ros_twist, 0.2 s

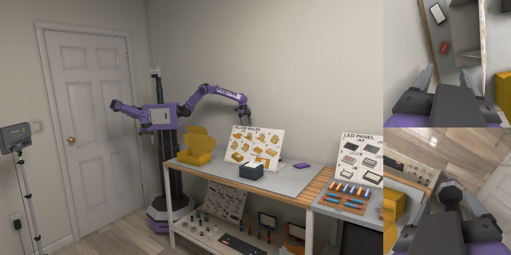R 476 -21 191, 0 0 -100, 0 -100 0, 84. L 302 777 276, 14 16 -98, 57 -82 -5, 68. Base. Camera 2240 610 655, -97 -14 -20, -13 99 -6

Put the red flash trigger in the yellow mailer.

right_twist: {linear: {x: 0.000, y: 0.000, z: 0.000}, angular: {x: 0.00, y: 0.00, z: 0.00}}
right_gripper: {position: 0.084}
left_twist: {linear: {x: -0.001, y: 0.038, z: -0.256}, angular: {x: -0.04, y: -0.07, z: -0.09}}
left_gripper: {position: 0.068}
cmd_vel: {linear: {x: 0.000, y: 0.000}, angular: {z: 0.00}}
